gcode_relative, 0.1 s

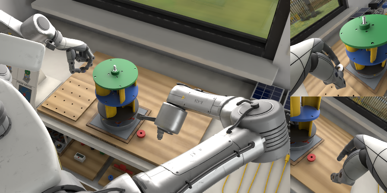R 539 104 139, -10 15 -98, 83 56 0, 23, tips 14 24 134, 16 78 136, 7 46 80, -11 43 71. L 438 451 226, 0 -25 -97, -100 4 -1, 8, tips 17 -33 122, 19 -67 123, 7 -49 68, -12 -46 60. Camera 39 -471 1086, 42 56 -72, 80 -60 0

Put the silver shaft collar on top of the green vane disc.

T1 G91 G1 X0.0 Y0.0 Z0.0 A0.0 B0.0 C0.0 S22.3
T2 G91 G1 X4.5 Y-11.2 Z17.8 A0.0 B0.2 C-3.4 S0.0
